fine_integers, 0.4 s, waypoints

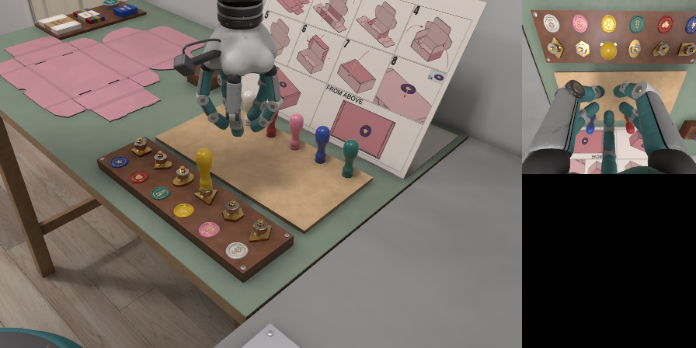R 574 -181 129, -1 0 -100, 65 76 -1, 34, tips 0 -25 146, 24 -8 146, 15 20 147, -14 20 146, -24 -7 146. Camera 248 -753 527, 43 67 -61, 85 -53 1
57449,-18068,12863,-10787,-29381,56,3370,0,-2493,14641,2386,-794,14648,1466,2041,14664,-1439,1981,14632,-2352,-747,14613

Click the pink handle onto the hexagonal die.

70497,-14490,10621,-10836,-29502,-93,3394,0,-2488,14647,2392,-778,14666,1468,2023,14595,-1513,1982,14591,-2374,-764,14619
